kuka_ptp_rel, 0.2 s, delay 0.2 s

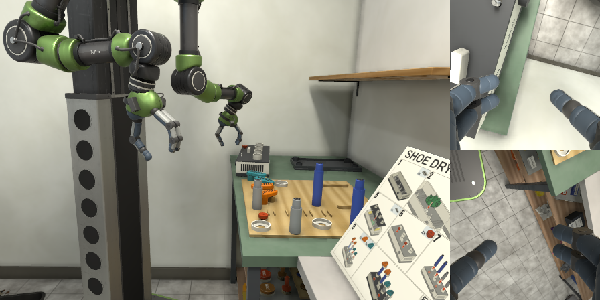R joints -1 -46 139 0 -111 1, 199 -219 239, 37 0 -93, 93 0 37, 60, tips 0 -39 145, 12 38 146, -12 38 146. L joints 71 -9 96 -29 -106 -44, 126 536 125, 3 19 -98, -88 -46 -11, 54, tips 0 36 145, 12 -36 147, -12 -35 147. Torso joints 839. Base. Camera 585 -866 396, -32 93 -21, 94 33 1

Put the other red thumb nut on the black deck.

R: GRIP(60.0)
L: PTP_REL {A1 1.00, A2 -2.10, A3 2.08, A4 5.02, A5 -1.46, A6 6.73}
L: GRIP(55.0)
